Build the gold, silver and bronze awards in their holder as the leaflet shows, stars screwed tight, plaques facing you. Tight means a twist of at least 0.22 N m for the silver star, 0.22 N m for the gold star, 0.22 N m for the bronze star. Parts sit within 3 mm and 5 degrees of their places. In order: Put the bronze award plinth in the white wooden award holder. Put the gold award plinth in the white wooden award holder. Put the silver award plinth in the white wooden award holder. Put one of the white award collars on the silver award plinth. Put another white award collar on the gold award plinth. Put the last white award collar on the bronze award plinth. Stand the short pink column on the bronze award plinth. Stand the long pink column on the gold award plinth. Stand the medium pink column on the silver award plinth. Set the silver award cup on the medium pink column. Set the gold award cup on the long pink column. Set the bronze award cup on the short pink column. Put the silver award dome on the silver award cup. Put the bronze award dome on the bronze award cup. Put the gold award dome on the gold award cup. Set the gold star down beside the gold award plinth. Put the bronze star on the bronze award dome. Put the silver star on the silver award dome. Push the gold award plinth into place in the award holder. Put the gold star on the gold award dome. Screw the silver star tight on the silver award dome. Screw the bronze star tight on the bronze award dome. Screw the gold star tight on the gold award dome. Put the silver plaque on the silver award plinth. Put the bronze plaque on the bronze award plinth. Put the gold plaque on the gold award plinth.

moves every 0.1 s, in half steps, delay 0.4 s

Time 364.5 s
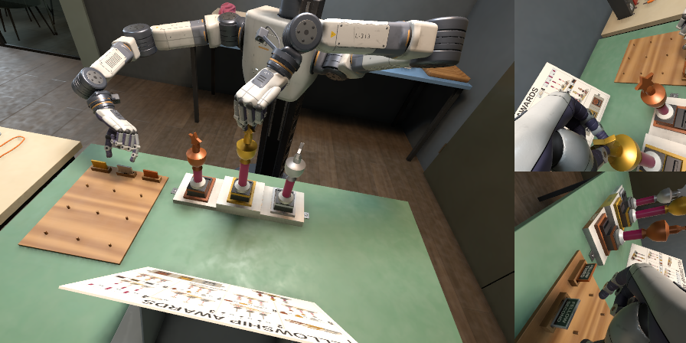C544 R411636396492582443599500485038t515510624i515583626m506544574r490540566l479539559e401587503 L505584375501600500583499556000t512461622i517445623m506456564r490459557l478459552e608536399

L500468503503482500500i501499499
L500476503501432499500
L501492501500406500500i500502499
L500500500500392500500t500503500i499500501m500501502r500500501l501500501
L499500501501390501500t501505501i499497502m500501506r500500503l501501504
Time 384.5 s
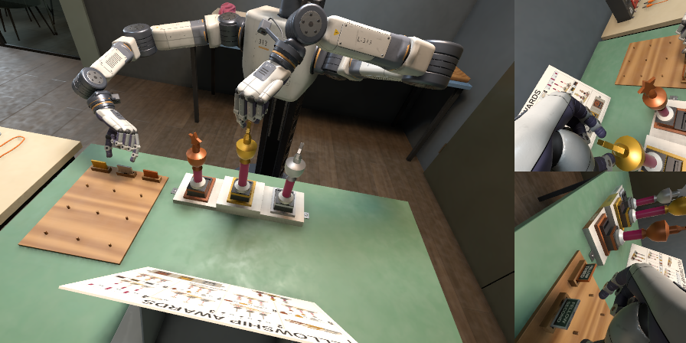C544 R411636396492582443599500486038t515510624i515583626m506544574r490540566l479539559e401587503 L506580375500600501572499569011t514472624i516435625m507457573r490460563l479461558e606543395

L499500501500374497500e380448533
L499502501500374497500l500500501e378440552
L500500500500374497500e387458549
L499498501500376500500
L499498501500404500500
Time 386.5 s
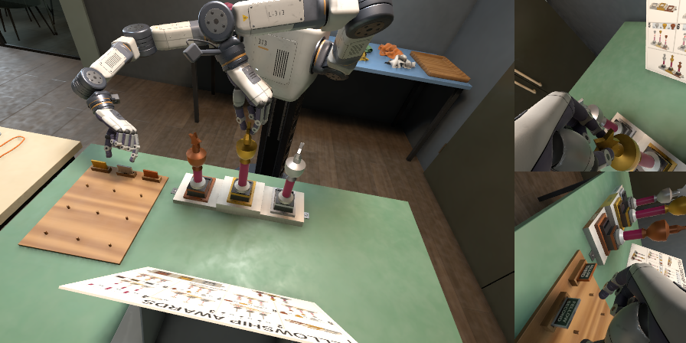C544 R411636396492582443599500486038t515510624i515583626m506544574r490540566l479539559e401587503 L505585375500600500419500558001t515465625i516440626m506457574r490460566l478461560e564522406

L501498501501620501500t504464480i507534479m500500497r500500497l501500497
L500496500500618500500i507534480m500500497r500500497
L500496500499616501500m500500497r500500497l500500498e587564484
L501496499500612503500t509466481m500500497r500500497l500500498
L501496499500606503500m500500497l500500498
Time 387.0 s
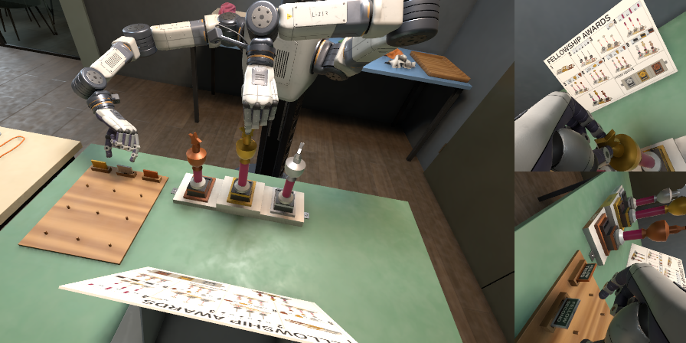C544 R411636396492582443599500486038t515510624i515583626m506544574r490540566l479539559e401587503 L505585375500600501505499600000t515462624i516444625m507457571r490460564l479461558e590524402

L500496497501604501500t511467483i506531482r500500498e519590468
L499496499501606501500t505483494i502516493m500500499r500500499e494608459
L500496497503610500500t499500500i500499500m500500502r500500501l500500501
L500488497501582501500t500502500i501498500
L500472500501530501500t499503499i501497499
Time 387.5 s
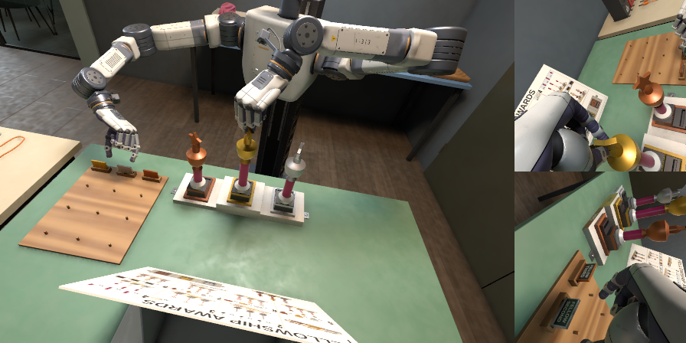C544 R411636396492582443599500485038t515510624i515583626m506544574r490540566l479539559e401587503 L506585375501600500584499554000t510461623i517446625m506456567r490460560l479461554e608539398

L500468503503470500500t501507499i500494499m500500502r500500502l500500502
L500478503501426499500t503508500i499491500m500500502l500500503
L501494501501400499500t503506501i498494501m500500502r500500502
L500500500500392500500t503502501m500500502r500500502
L499502501500390500500m500500502r500500502l500500502e488442517
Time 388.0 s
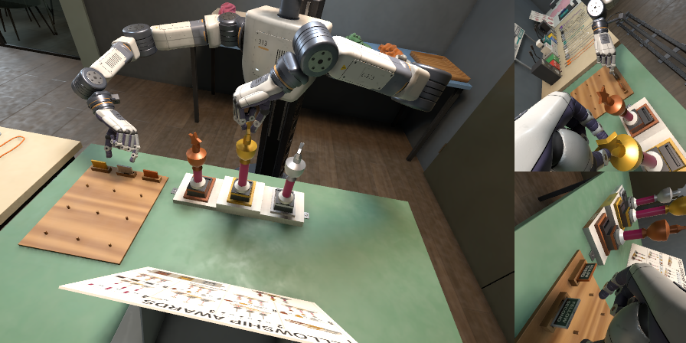C544 R411636395492582444599500485038t515510624i515583626m506544574r490540566l479539559e401587503 L505583375500600499599500488001t511465624i517442625m507456568r490460560l479461554e605555391

L499500501500386500500m500500502r500500502
L499500501500380500500m500500502r500500502
L497500500500374500500m500500502l501500501e413436510
L497500500499372499500r500499502e395430517
L499500499499372499500e383436522
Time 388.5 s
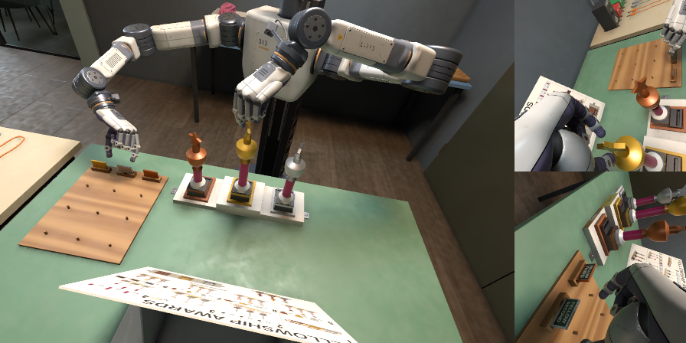C544 R411636396492582443599500486038t515510624i515583626m506544574r490540566l479539559e401587503 L506580375501600501580499560011t514472624i515434625m507457571r490460563l478461558e607545395

L499500501500374497500m499500501e382444529
L500502500500374497500e380444542
L500500500500374497500e380448550
L500500500501374499500e390474538
L499500501501376499500
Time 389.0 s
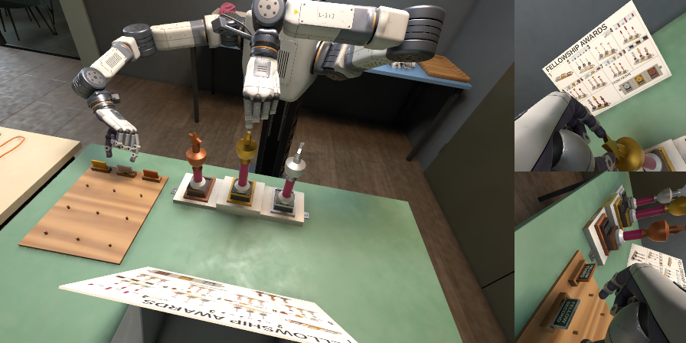C544 R411636396492582443599500485038t515510624i515583626m506544574r490540566l479539559e401587503 L505580375499600500491500600011t515471624i515435625m507457573r491460566l479461559e588530398

L500516500501404499500
L500532500501442499500
L503528500500508500500
L501514501500570500500e540482501
L501500501500610500500e569470503
